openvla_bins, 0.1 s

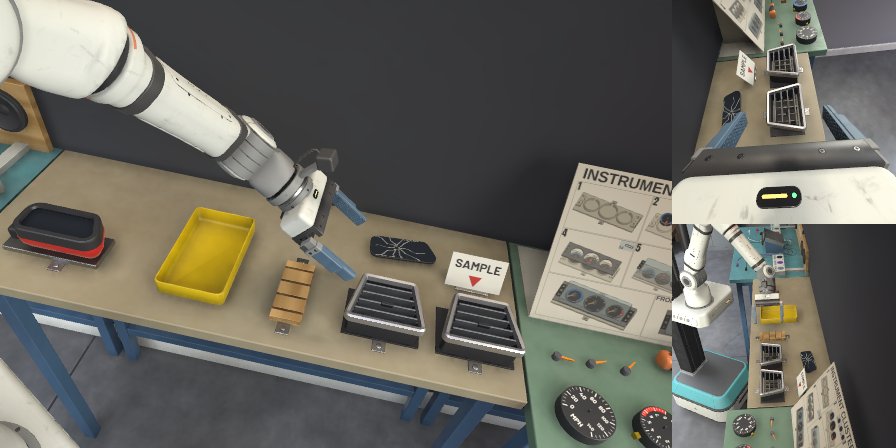R 25 31 728, 68 60 42, -17 69 -71, 110. Camera 1560, 12 -70 -70

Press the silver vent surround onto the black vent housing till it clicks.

done
